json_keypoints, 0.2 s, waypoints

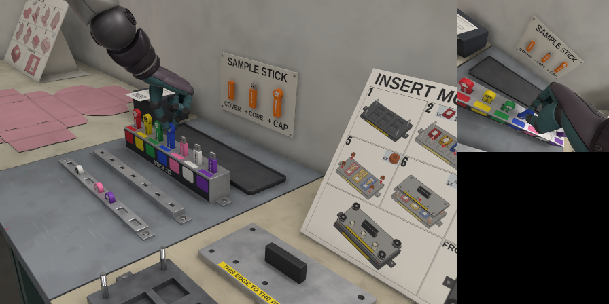R 604 13 107, -1 0 -100, 100 -9 -1, 0, tips 15 36 124, 16 54 125, 7 45 63, -10 43 56, -22 42 51. Base. Camera 145 -735 447, 58 70 -42, 78 -63 1
{"arm": {"points": [606.3, 12.6, 227.3, 594.5, 13.7, 107.5, 614.5, 12.0, 107.2], "thumb": [14.8, 36.2, 123.6], "index": [16.4, 54.2, 125.2], "middle": [6.8, 44.7, 62.7], "ring": [-9.9, 43.2, 56.2], "little": [-21.6, 41.8, 50.6]}, "base": [0.0, 0.0, 0.000]}

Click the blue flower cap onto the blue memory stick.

{"arm": {"points": [606.3, 12.2, 221.7, 594.5, 13.3, 101.8, 614.4, 11.6, 101.5], "thumb": [18.3, 61.2, 112.5], "index": [21.4, 28.1, 111.6], "middle": [6.7, 44.7, 62.5], "ring": [-10.0, 42.9, 56.4], "little": [-21.1, 41.0, 51.2]}, "base": [-0.1, -0.1, 0.000]}
